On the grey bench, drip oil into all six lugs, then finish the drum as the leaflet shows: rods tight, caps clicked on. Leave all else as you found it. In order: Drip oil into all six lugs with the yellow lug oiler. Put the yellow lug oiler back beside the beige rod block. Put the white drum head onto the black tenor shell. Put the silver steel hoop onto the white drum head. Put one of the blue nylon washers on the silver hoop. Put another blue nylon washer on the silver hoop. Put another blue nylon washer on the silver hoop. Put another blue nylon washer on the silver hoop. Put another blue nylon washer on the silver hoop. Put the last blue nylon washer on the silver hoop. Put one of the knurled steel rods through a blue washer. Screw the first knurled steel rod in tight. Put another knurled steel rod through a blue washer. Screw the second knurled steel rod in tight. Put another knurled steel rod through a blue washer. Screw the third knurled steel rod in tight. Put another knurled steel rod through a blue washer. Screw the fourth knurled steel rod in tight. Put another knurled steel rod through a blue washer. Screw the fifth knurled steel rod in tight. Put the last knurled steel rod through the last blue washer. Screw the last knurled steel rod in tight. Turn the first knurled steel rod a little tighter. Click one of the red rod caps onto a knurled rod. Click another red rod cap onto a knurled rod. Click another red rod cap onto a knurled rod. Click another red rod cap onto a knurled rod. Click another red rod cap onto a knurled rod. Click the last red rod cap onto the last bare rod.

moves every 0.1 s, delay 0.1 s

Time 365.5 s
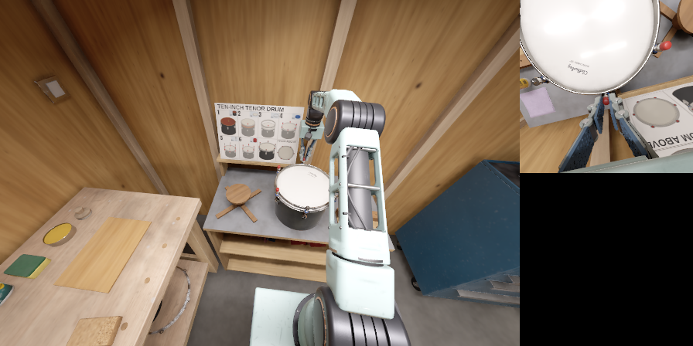C545 R555639416499600500401499512013e547548331

hold
R500504500
R500502500
R500500500
R500498500
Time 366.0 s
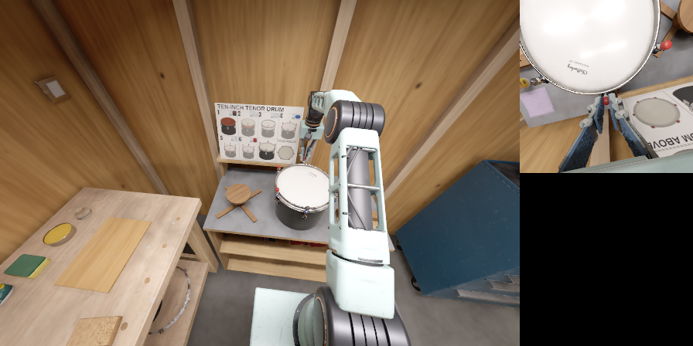C545 R555640416499600500401499512013e547548331

hold
hold
R500498500500500500518
hold
hold
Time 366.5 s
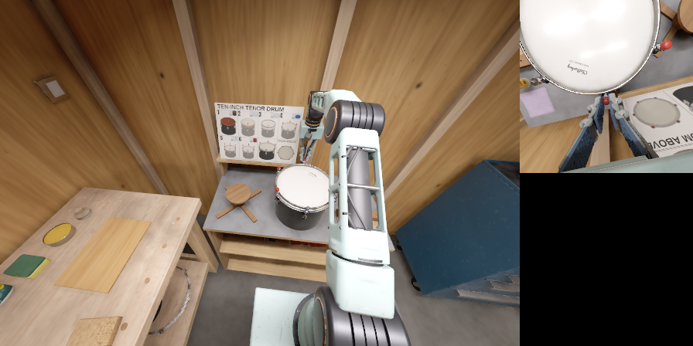C546 R554640416500600500401500512013e547548331

hold
hold
hold
R500495500
R500487500
R505478495500500500492
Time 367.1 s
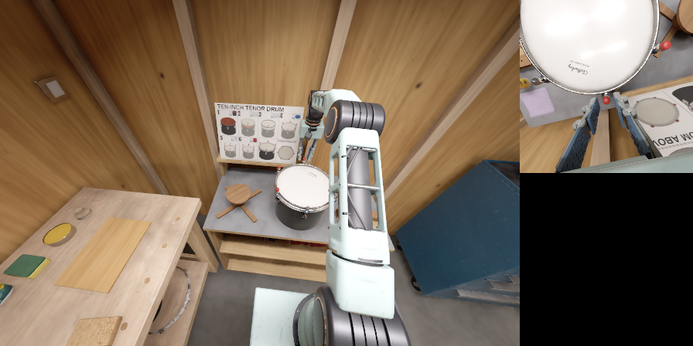C546 R555639416500600500401500512031e547548331

R514471486
R526477475
R535494465e519470473
R541508458500500500500
R544512457
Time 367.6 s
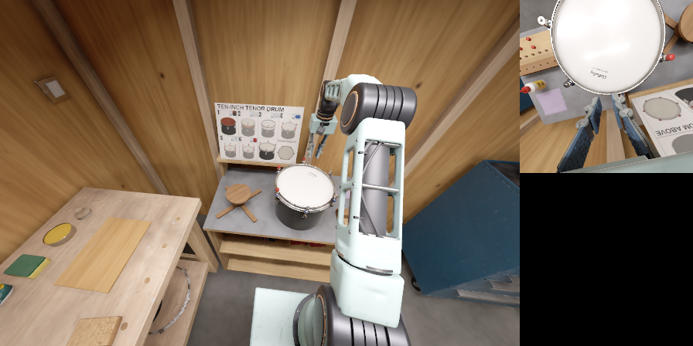C546 R564629406500600500401500512023e552536322

R542513458
R542516458
R541520459
R540526460
R536532464
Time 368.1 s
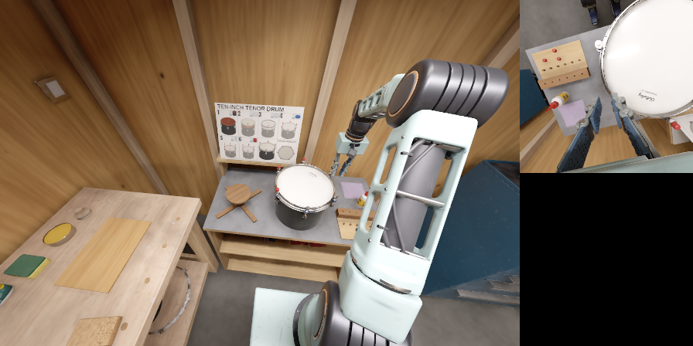C545 R588637383500600501401500511023e562526309

R533538467
R532542468
R531545469
R530545470
R529545470
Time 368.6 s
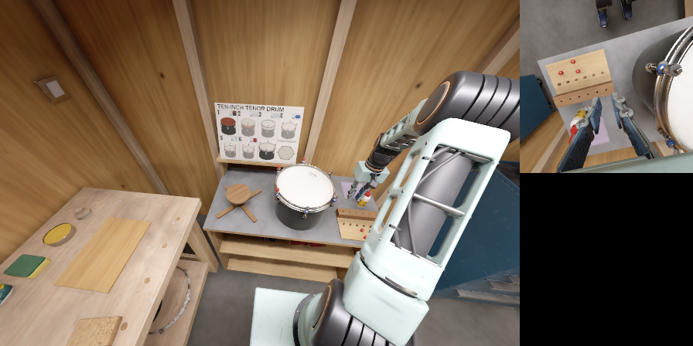C546 R606658365500600500401500511023e574530307

R528543471
R528542472
R524536477
R517525483
R509512492
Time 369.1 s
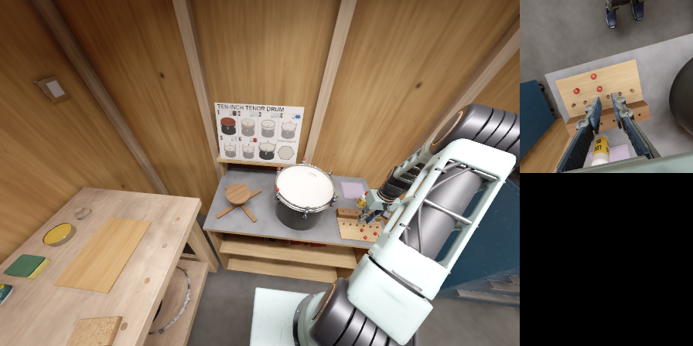C546 R621681350499600500401499511023e588542307

R503504497
hold
hold
R500500500
R500504500
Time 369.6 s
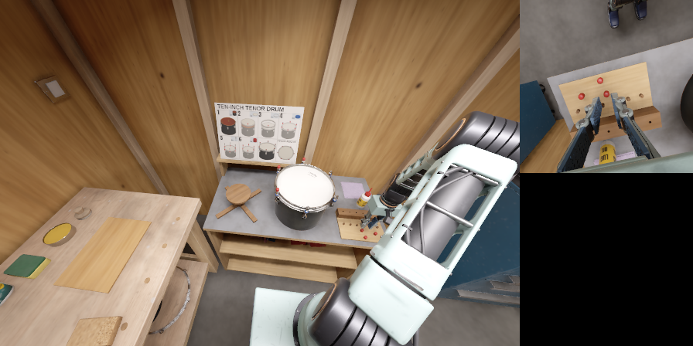C546 R623684348500600500401500511023e590544307

R500511500
R500516500
R500517500
R500515500
R500513499
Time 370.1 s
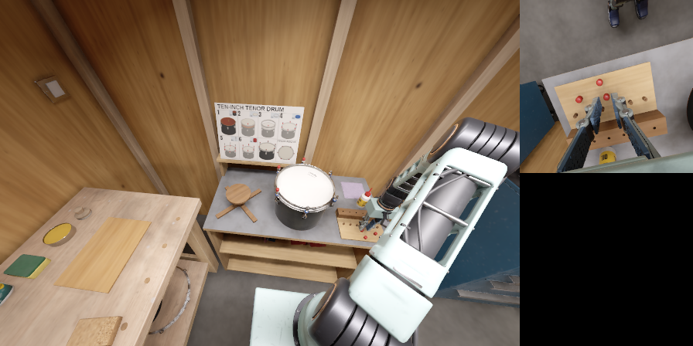C546 R623690348500600500401500512023e592548309

R500510499
hold
hold
R500499500500500500484
hold
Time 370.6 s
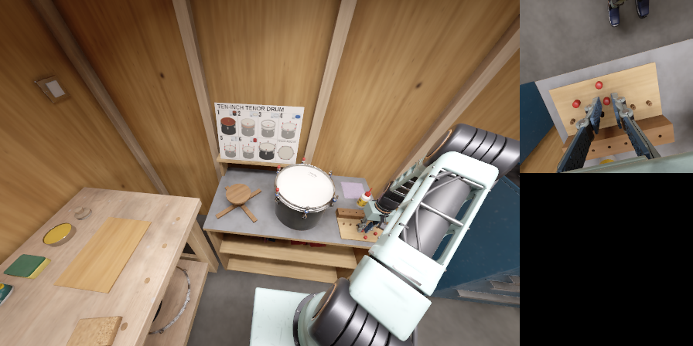C546 R623694348500600500401500512023e593551310

hold
hold
hold
hold
hold
hold
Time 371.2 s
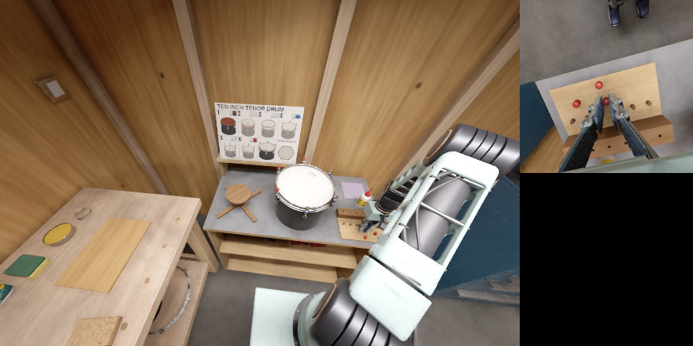C546 R623694348500600500401500512013e593551310

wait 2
R500491500
R499480500
R493464500
R483453499
R468452499
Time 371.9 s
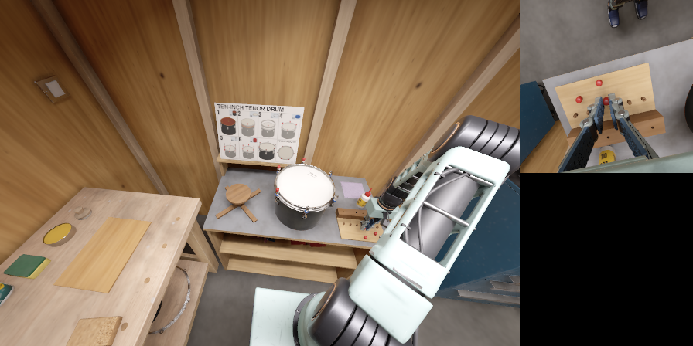C546 R622688347500600500401500512012e590544308

R456458499
R450460499
R449460498
R449461498
R449462498
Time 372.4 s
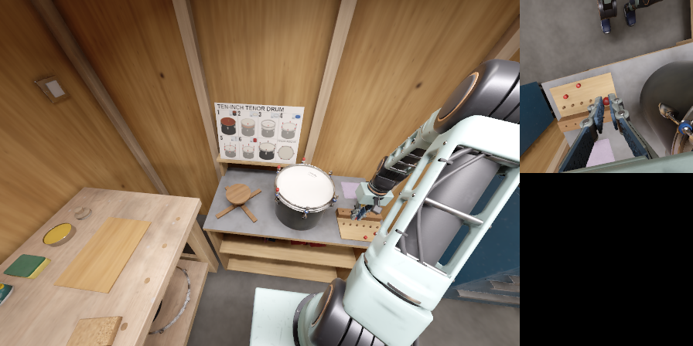C546 R599662347501600501401501511012e571523300

R449462499
R448462499
R445467499
R443472498
R443477498
